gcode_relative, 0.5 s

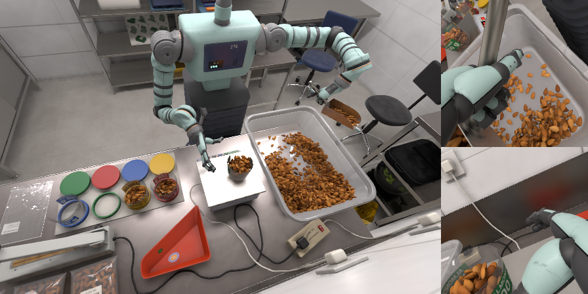R 467 -128 203, 46 81 -37, 87 -50 0, 81, tips 13 -31 89, 18 110 89, 3 111 91. L 351 376 233, -2 22 -98, -12 97 22, 0, tips 58 -77 68, 19 -38 48, 5 -37 45. Base. Camera 836 -293 838, -52 23 -82, 30 95 7

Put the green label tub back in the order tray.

T1 G91 G1 X20.5 Y36.1 Z-38.2 A0.0 B-0.4 C-0.5 S80.6
T1 M100 (thumb) 0.0 5.2 4.8
T1 M100 (index) 0.0 -6.7 6.1
T1 M100 (middle) 0.0 -6.1 5.2
T2 G91 G1 X0.3 Y-0.2 Z-0.5
